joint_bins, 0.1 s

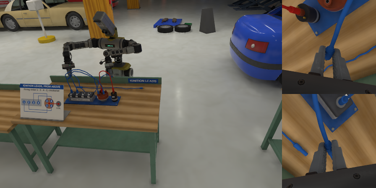R joints 94 49 -90 88 -93 78 -35, 553 -249 208, 27 9 -96, 93 -28 24, 12. L joints 104 36 -101 113 -100 89 39, 452 150 206, 30 18 -94, -56 -77 -32, 15. Torso joints 474. Base. Camera 1846 969 1013, -78 -29 -55, -31 95 -6

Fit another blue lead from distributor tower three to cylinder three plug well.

124 129 131 131 128 118 138 0 127 127 128 130 119 124 143 0 128 128 128 128
